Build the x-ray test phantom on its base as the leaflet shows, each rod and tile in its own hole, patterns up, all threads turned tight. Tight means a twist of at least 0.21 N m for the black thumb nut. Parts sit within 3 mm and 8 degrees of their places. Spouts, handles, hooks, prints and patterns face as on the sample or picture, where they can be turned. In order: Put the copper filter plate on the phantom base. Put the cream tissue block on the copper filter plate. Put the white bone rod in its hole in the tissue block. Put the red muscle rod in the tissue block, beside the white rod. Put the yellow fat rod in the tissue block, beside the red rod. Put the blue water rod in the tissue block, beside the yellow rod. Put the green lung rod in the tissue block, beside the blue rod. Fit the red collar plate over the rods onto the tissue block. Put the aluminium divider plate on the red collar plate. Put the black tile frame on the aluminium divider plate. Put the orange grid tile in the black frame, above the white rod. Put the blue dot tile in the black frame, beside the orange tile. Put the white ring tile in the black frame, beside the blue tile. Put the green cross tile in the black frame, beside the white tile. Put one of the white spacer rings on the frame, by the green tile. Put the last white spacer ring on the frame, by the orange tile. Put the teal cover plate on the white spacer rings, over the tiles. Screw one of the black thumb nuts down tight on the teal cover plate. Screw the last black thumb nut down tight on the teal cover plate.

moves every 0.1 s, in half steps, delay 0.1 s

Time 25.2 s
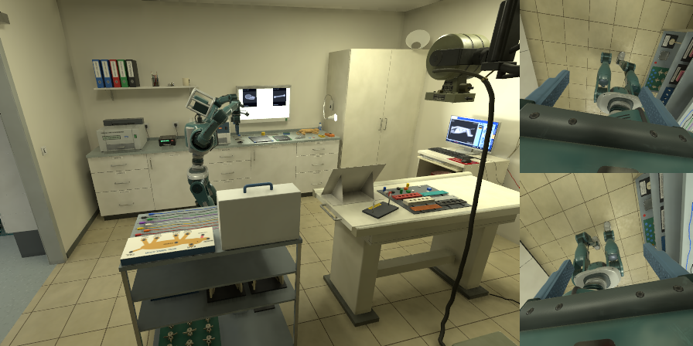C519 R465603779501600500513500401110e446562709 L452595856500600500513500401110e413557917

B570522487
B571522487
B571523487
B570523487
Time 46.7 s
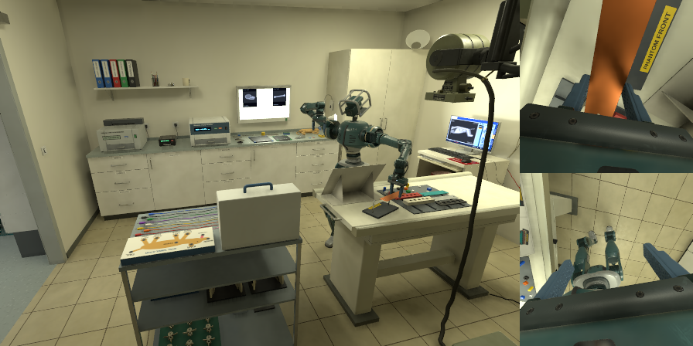C519 R628613830499600500438500579110e610572902 L721687659500600500445500583051e760621722

hold
hold
hold
hold
L482502508500498500500
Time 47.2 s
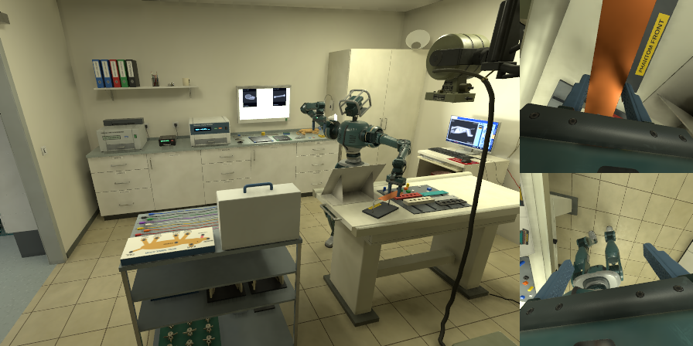C519 R628613830499600500438500579110e610572902 L720687659500600500445500583051e760621722

L463506516
L453506522
L455506522
L468510516499498503500
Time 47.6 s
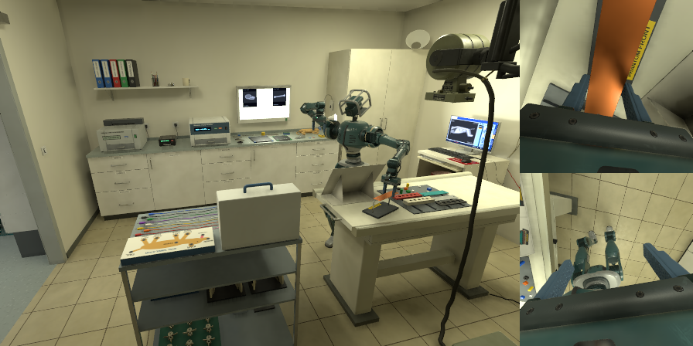C519 R628613830499600500438500579110e610572902 L711689663500600500444500583051e757621722

L482514508
L492512502
L498510501
L500506500
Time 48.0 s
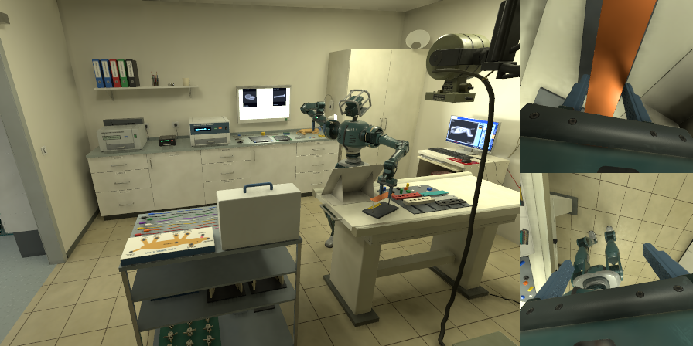C519 R628613830499600500438500579110e610572902 L709692664499600500443500582051e756622721

hold
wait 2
L500500500
L500504500
L500508500
